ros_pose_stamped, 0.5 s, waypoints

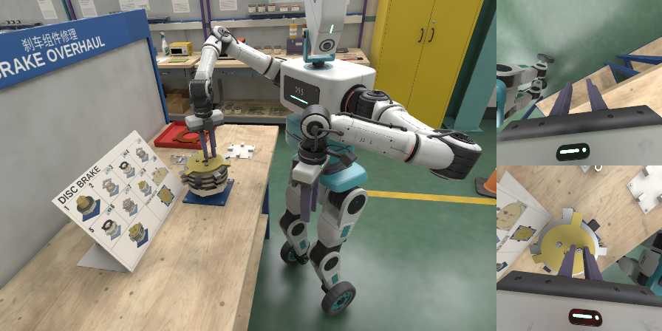R 474 -118 159, 0 0 -100, -100 2 0, 20. L 380 360 189, 0 0 -100, 86 50 0, 36. Base. Camera 767 798 707, -37 -75 -54, -88 47 -6
right_pose: {position: {x: 0.4742, y: -0.1178, z: 0.1594}, orientation: {x: -0.699, y: 0.715, z: 0.001, w: 0.000}}
right_gripper: {position: 0.0203}
left_pose: {position: {x: 0.3799, y: 0.3604, z: 0.1887}, orientation: {x: -0.499, y: -0.867, z: 0.000, w: 0.001}}
left_gripper: {position: 0.0357}
base: {forward: 0.0000, left: 0.0000, turn_left: 0.000}

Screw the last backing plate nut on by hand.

right_pose: {position: {x: 0.4739, y: -0.1179, z: 0.1596}, orientation: {x: -0.934, y: 0.357, z: 0.001, w: 0.000}}
left_pose: {position: {x: 0.3798, y: 0.3608, z: 0.1886}, orientation: {x: -0.499, y: -0.867, z: 0.000, w: 0.001}}
